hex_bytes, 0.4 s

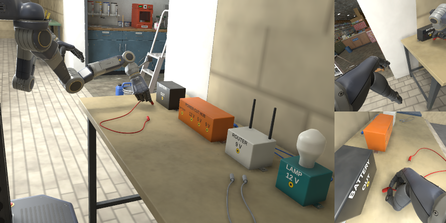R -56 468 1541, 39 87 28, 28 18 -94, 0, tips 17 37 106, 19 55 108, 6 44 66, -10 42 59, -22 41 54. L -514 348 1795, 34 92 -19, -84 21 -50, 96, tips 15 12 123, 21 -106 124, 4 -106 125, -13 -107 122, -28 -104 102. Base. Camera 499, 2 32 95, 100 -7 0

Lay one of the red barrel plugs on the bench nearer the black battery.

7B880D7D87F07F47F9FFF800800800800800800800800800800800800800800800800800800800800800000800800800800800800800800800800800800800800800800800800
